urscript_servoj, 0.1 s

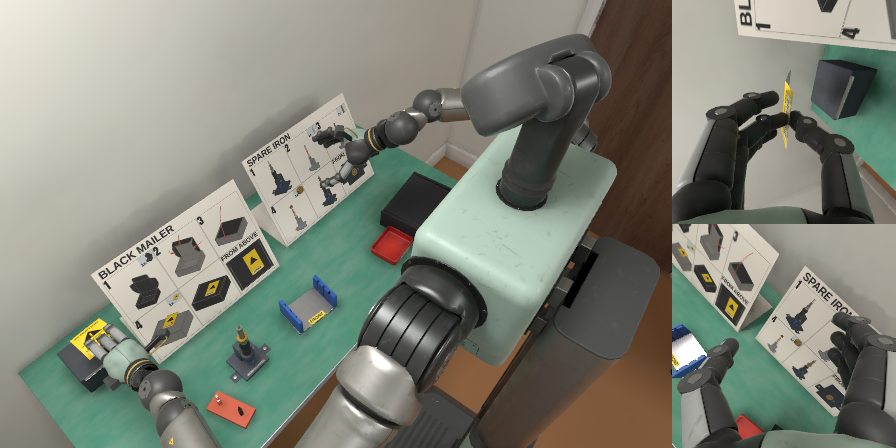R joints 27 64 -41 128 -36 -36 151, 562 -193 336, 71 35 -61, 62 -71 32, 104, tips 0 -62 145, 23 60 146, 0 61 147, -23 60 147. L joints 0 58 -25 94 6 -15 58, 650 453 238, 93 0 -36, -36 4 -93, 0, tips 0 12 146, 23 -15 147, 0 -2 143, -23 -14 147. Torso joints 923. Base. Camera -28 523 1232, 38 -50 -78, -79 -61 0
servoj([0.4765, 1.1253, -0.7125, 2.2339, -0.6232, -0.6267, 2.6405]) # right
rq_move(44) # right
set_thumb([0.000, -0.062, 0.145]) # right
set_index([0.023, 0.060, 0.146]) # right
set_middle([0.000, 0.061, 0.147]) # right
set_ring([-0.023, 0.060, 0.147]) # right
servoj([0.0065, 1.0195, -0.4335, 1.6472, 0.1123, -0.2679, 1.0051]) # left
rq_move(255) # left
set_thumb([0.000, 0.012, 0.146]) # left
set_index([0.023, -0.015, 0.147]) # left
set_middle([0.000, -0.002, 0.143]) # left
set_ring([-0.023, -0.014, 0.147]) # left
set_torso([0.923])
set_base([0.000, 0.000, 0.0000])

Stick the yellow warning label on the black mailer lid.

servoj([0.4750, 1.1234, -0.7139, 2.2308, -0.6202, -0.6273, 2.6363]) # right
rq_move(45) # right
set_index([0.023, 0.060, 0.147]) # right
servoj([-0.0798, 1.1368, -0.3706, 1.8624, 0.1222, -0.4322, 1.0691]) # left
set_thumb([0.000, 0.008, 0.144]) # left
set_index([0.023, -0.014, 0.147]) # left
set_middle([0.000, 0.000, 0.142]) # left
set_torso([0.924])
set_base([0.000, 0.000, -0.0001])
